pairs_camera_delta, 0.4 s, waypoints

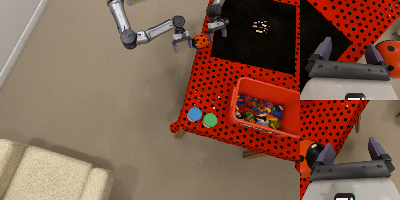R 221 -342 1484, 26 88 39, -93 33 -14, 92. L 457 -426 1520, 26 88 39, -93 34 -15, 92. Base. Camera 2187, 4 -32 -95

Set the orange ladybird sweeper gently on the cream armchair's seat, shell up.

R: position x=-92 y=-1 z=-34 rotation rx=+0.4 ry=+0.4 rz=+0.5 grip=+2 | L: position x=-104 y=+6 z=-36 rotation rx=-0.2 ry=-0.3 rz=+1.2 grip=+2 | base forward=+0 left=+0 turn_left=+0.0
